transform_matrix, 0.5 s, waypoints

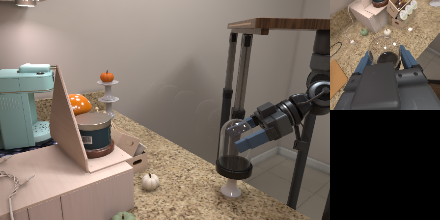R 605 -349 159, 11 -86 -50, -99 -11 -3, 80. Camera 1210 -466 420, -95 -11 -31, -12 99 2
matrix: 0.035 -0.993 0.111 0.605 -0.496 -0.114 -0.861 -0.349 0.867 -0.025 -0.497 0.159; gripper: 0.080

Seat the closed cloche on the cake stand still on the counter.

matrix: 0.052 -0.993 0.102 0.607 -0.477 -0.114 -0.872 -0.346 0.878 -0.003 -0.479 0.148; gripper: 0.070
